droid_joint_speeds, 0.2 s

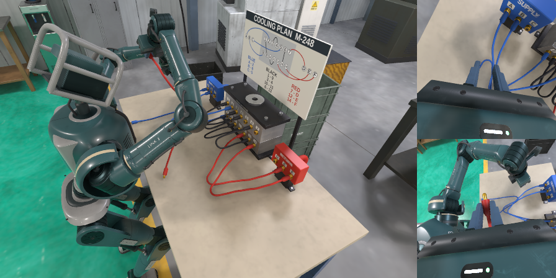R joints 119 9 -58 81 -56 79 -4, 308 128 456, -9 73 -68, 99 12 -1, 16. L joints 119 65 -97 109 -93 94 61, 477 338 210, 37 14 -92, 33 -94 -1, 28. Torso joints 324. Base. Camera 118 -764 808, 33 67 -67, 90 -44 1

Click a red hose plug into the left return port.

[0.35, 0.23, -0.11, 0.17, -0.21, -0.16, 0.79, 1.00, 0.00, 0.01, 0.00, 0.00, 0.00, 0.00, 0.00, 0.74, 0.000, 0.000, 0.000, 0.00]
